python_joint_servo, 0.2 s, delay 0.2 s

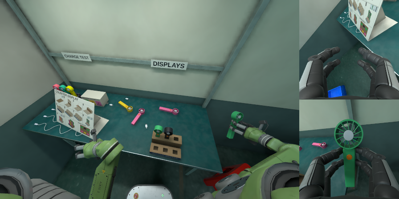R joints 69 -14 71 47 92 -104 64, 453 -560 202, 87 13 -48, 4 -98 -20, 23, tips 18 -19 146, 18 20 146, -18 20 145, -18 -19 146. L joints -17 -29 17 141 -5 -141 159, 321 338 211, 28 77 -58, 59 -61 -53, 45, tips 18 30 147, 18 -31 147, -18 -31 147, -18 31 147. Torso joints 722. Base. Camera 113 -3 772, 71 -1 -70, -2 -100 0
right.servo_j([1.197, -0.248, 1.246, 0.819, 1.599, -1.813, 1.125])
right.gripper.move(0.023)
right.move_thumb(0.018, -0.019, 0.146)
right.move_index(0.018, 0.020, 0.146)
right.move_middle(-0.018, 0.020, 0.145)
right.move_ring(-0.018, -0.019, 0.146)
left.servo_j([-0.293, -0.502, 0.297, 2.467, -0.092, -2.462, 2.774])
left.gripper.move(0.045)
left.move_thumb(0.018, 0.030, 0.147)
left.move_index(0.018, -0.031, 0.147)
left.move_middle(-0.018, -0.031, 0.147)
left.move_ring(-0.018, 0.031, 0.147)
torso.move(0.722)
base.move(0.000, 0.000, 0.000)

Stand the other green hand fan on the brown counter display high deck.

right.servo_j([1.192, -0.268, 1.259, 0.836, 1.595, -1.813, 1.132])
right.gripper.move(0.008)
right.move_thumb(0.018, 0.013, 0.128)
right.move_index(0.018, -0.025, 0.118)
right.move_middle(-0.018, -0.024, 0.118)
right.move_ring(-0.018, 0.024, 0.119)
left.servo_j([-0.269, -0.504, 0.292, 2.471, -0.097, -2.431, 2.746])
left.move_index(0.018, -0.030, 0.147)
left.move_ring(-0.018, 0.030, 0.147)
base.move(0.008, 0.032, -0.016)
